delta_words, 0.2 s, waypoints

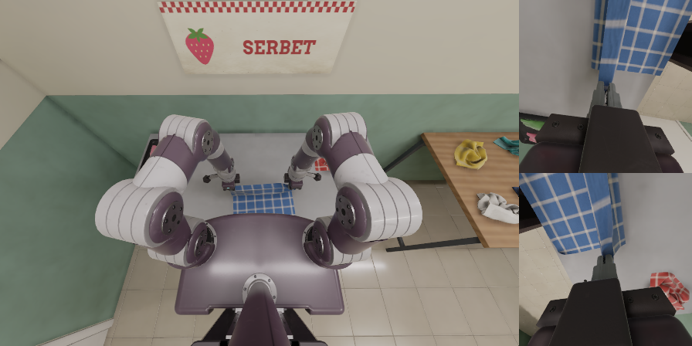R 153 770 334, 0 100 1, -3 -1 100, 2. L -132 769 329, 0 100 2, 3 2 -100, 8. Base. Head 0 62. Camera 1734, 0 88 47, 100 0 0

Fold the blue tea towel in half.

R right 2 down 17 near 32 tipaway 0 close 1 L right 3 down 18 near 33 tipaway 0 close 3 B500500500
